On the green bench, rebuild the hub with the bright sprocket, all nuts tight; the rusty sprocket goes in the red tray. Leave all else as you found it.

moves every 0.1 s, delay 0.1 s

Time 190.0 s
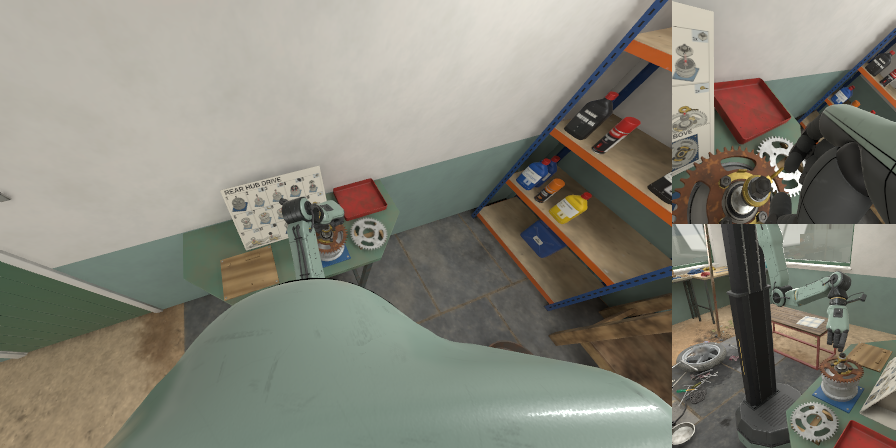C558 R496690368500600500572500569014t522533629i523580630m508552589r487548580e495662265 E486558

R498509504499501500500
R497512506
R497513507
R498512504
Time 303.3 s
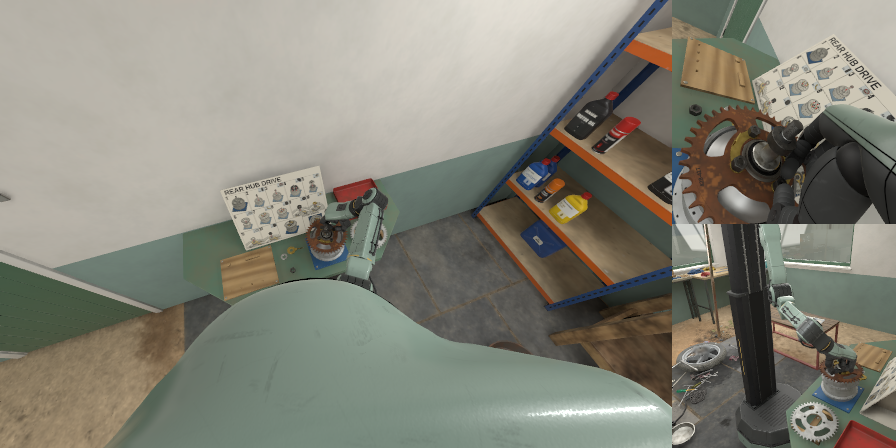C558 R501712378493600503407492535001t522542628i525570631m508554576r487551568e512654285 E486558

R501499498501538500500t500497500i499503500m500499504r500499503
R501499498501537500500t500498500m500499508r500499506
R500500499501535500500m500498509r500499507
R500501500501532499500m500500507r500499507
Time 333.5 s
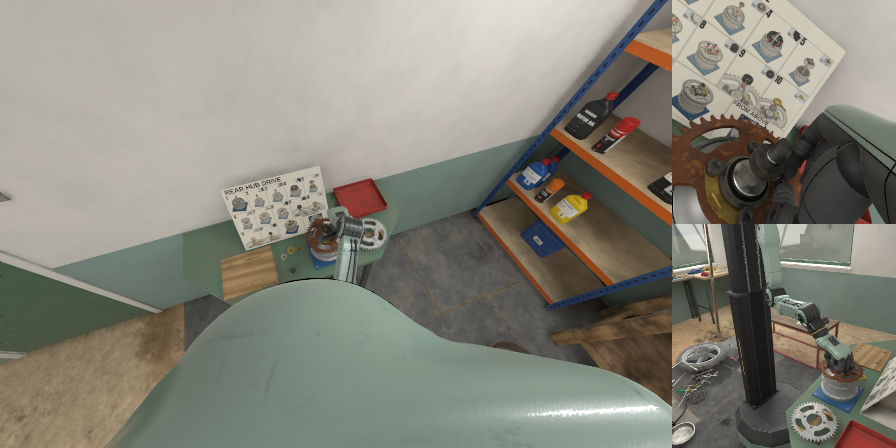C558 R502712377498600508467492594000t522543628i524570631m508552586r487548576e504662262 E486558

R499500501500470500500m500500496
R499501501500467500500m500500496r500500497
R498501501499464500500m500500496r500501497
R498501501499461500500
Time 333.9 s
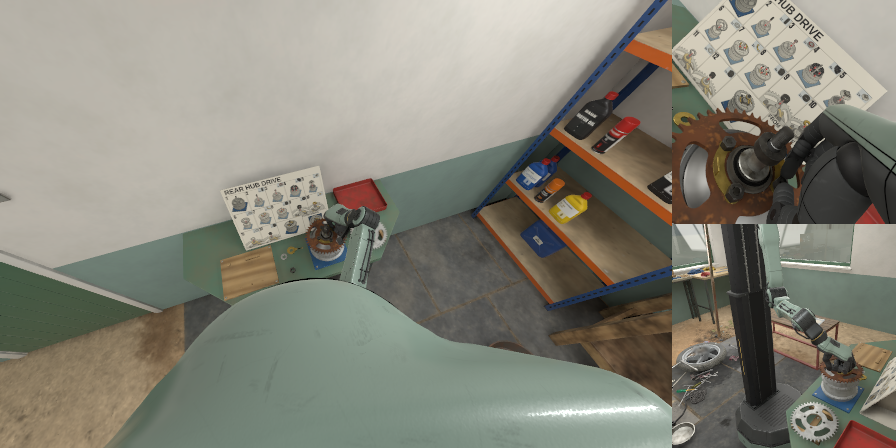C558 R502712378494600506427492568000t522543628i525570631m508552581r487548573e510658277 E486558

R498501500500461500500m500500496r500501497
R499500500500475500500
R499500500500491500500m500501498r500501498
hold
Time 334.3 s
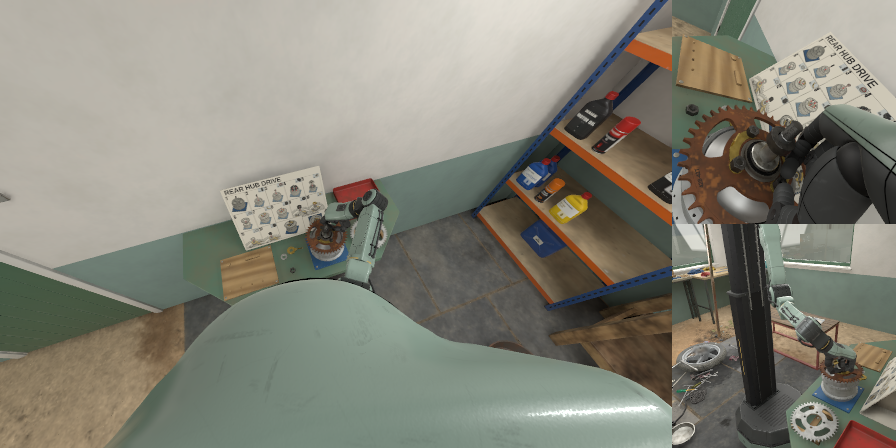C558 R501712377492600503405492529000t523543628i525570631m508552577r487550569e513652289 E486558

Rm500502499r500502498
Rt501507497i501493496m500501499r500501499
Rt500502499i500497499m500499500
R499498499499503499500t500499500i500501500r500499501
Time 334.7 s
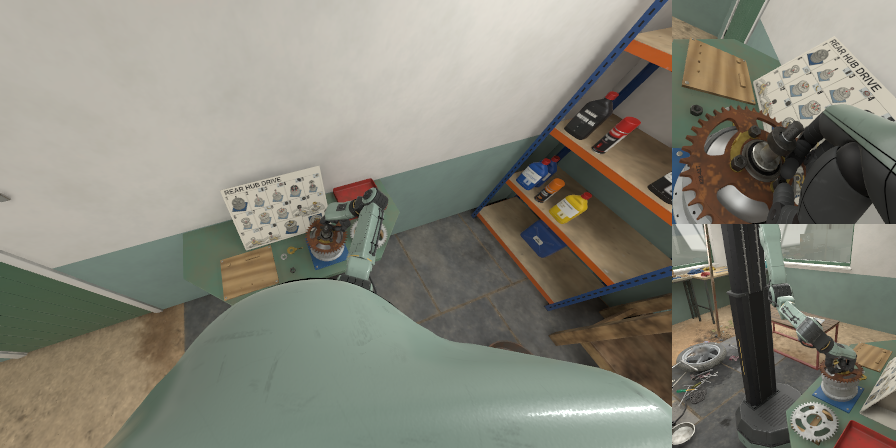C558 R501712377492600503404491528000t522543628i524570631m508554576r487551568e513652290 E486558

R500497499499517499500
R501497500500533499500t500499500i500502500
R501499498501538499500t500499500
R501499498501537500500t501498500i500503500m500500501r500500501
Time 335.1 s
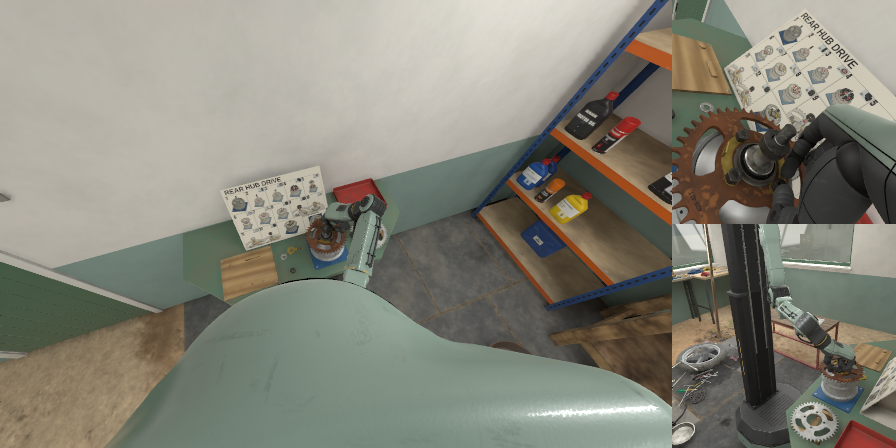C558 R502711377495600504422493563002t522541628i524572631m508553576r487550568e509658277 E486558

R501500499501535500500t500498500m500500506r500498505
R501501500501533499500i499501499m500500507r500499506
R500501500501530499500m500500507r500499507
R501501500501528500500m500500507r500499506
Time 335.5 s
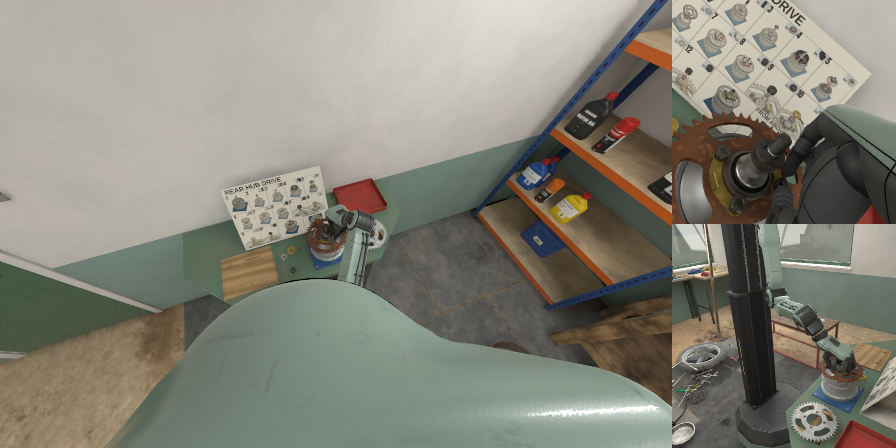C558 R502711377497600506462494592004t522540628i524573631m508552583r487549575e504662263 E486558

R501501500501527500500m499500506
R500501499501523499500m499500503r500500503
R500500500501513499500m500500502
hold
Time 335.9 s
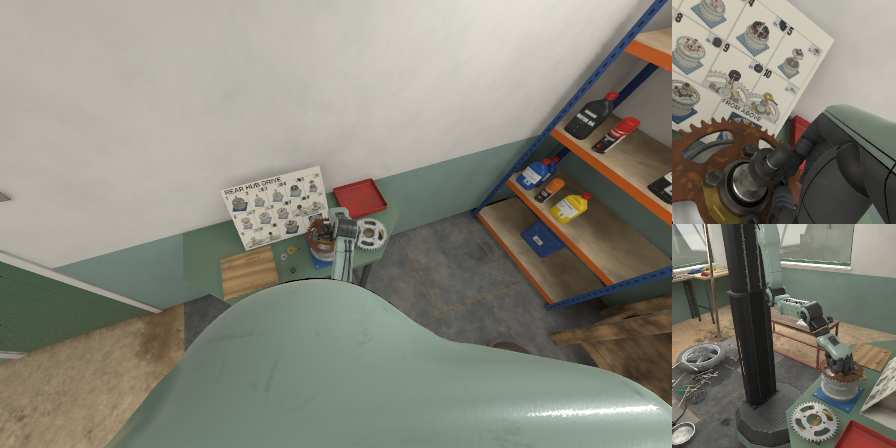C558 R502712377499600507492493599004t522539628i524574630m508552589r487548580e502663258 E486558

hold
R500500500
hold
Rt500502500i500498500
R500500500500499500500t500505500i500495500
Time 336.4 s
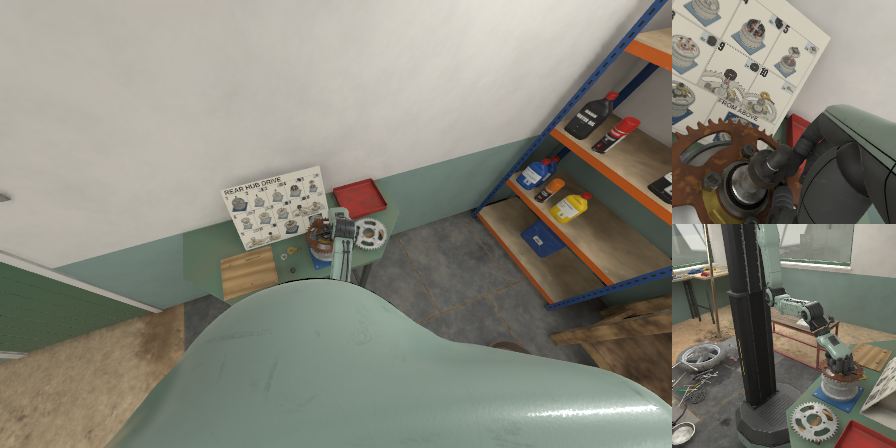C558 R502712377500600507493493599004t522539628i524574630m508552590r487548580e502663257 E486558

hold
R500500500500499500500i501495500
R500501500500496500500t500500499i500498499
R500501500500491500500t501504497i501495497m500500497r500500497
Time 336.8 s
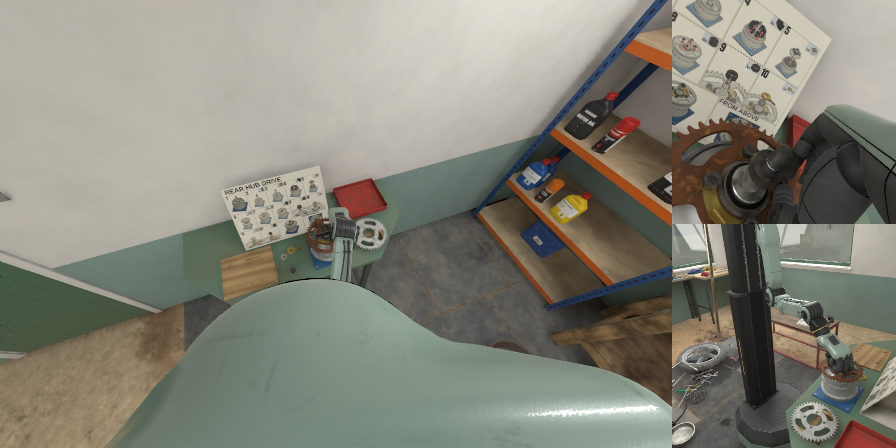C558 R502712377500600508490492599000t522542629i524570632m508552590r487548580e502663258 E486558

R500501500500486500500t501507496i501492495m500499496r500500496
R499500501500479500500i502492495
R499500501500474500500t501508496i502491495m500500496r500500497
R499500501500472500500m500500496r500500497
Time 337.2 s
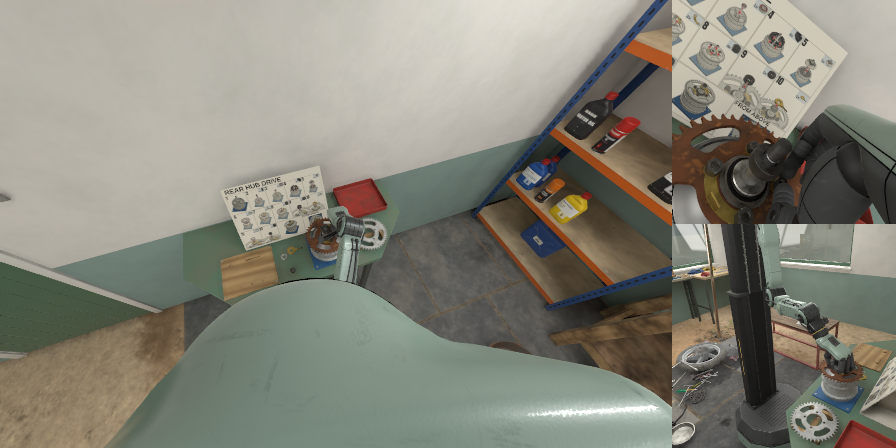C558 R502712377498600507465493593000t523543628i524570631m508551586r487549576e504662263 E486558

R499500501499469500500m500500496r500500497
R499500501499466500500m500500496r500501497
R499500501500464500500m500500496r500501497
R498500500500461500500
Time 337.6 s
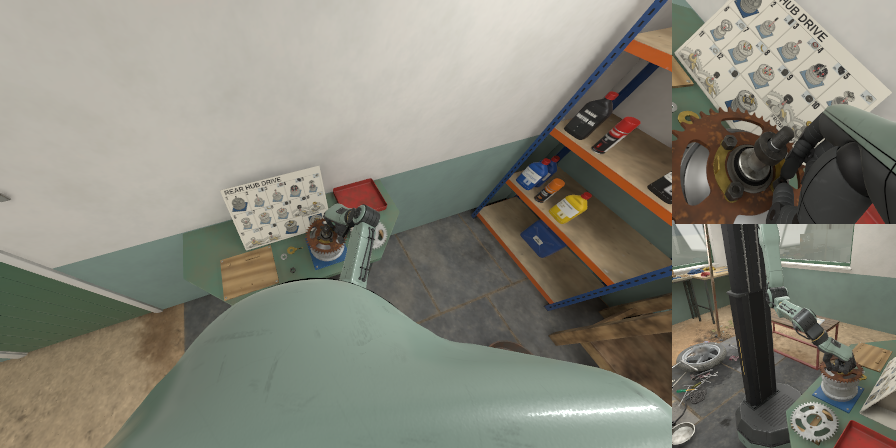C558 R502712377495600505425493566000t523543628i525570631m508552580r487549572e510658278 E486558

R498500500500463500500m500501497r500501497
R499500500500478501500
hold
Rt500508497m500502499r500501498
